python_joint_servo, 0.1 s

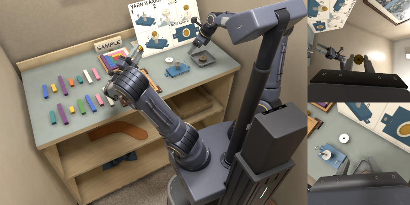R joints -22 25 -12 87 2 48 144, 561 -105 929, 36 33 -87, 67 -74 0, 57. L joints 30 15 4 113 99 90 144, 474 223 1079, 52 -74 42, -5 47 88, 30. Torso joints 357. Camera -449 482 1742, 65 -22 -73, -37 -93 -5
right.servo_j([-0.376, 0.431, -0.209, 1.514, 0.033, 0.840, 2.520])
right.gripper.move(0.057)
left.servo_j([0.532, 0.255, 0.078, 1.972, 1.724, 1.574, 2.506])
left.gripper.move(0.030)
torso.move(0.357)

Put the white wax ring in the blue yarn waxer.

right.servo_j([-0.337, 0.513, -0.138, 1.398, 0.079, 0.915, 2.372])
left.servo_j([0.532, 0.255, 0.078, 1.972, 1.725, 1.575, 2.506])
left.gripper.move(0.020)
